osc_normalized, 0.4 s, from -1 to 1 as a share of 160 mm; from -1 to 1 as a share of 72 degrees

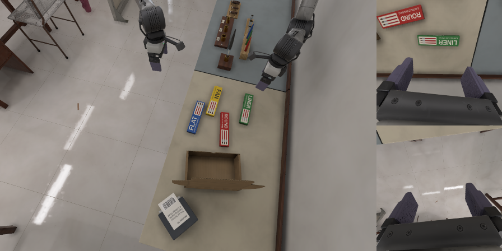R 546 -262 288, 5 7 -100, 99 12 6, 94. L 462 187 248, 5 -8 -100, -98 16 -7, 94. Base. Camera 1079 5 923, -40 -9 -91, -30 95 4

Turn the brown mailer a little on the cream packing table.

[0.000, 0.000, 0.000, 0.000, 0.000, 0.000, -1.00, 0.000, 0.000, 0.000, 0.000, 0.000, 0.000, -1.00, 0.455, 0.022, -0.150]
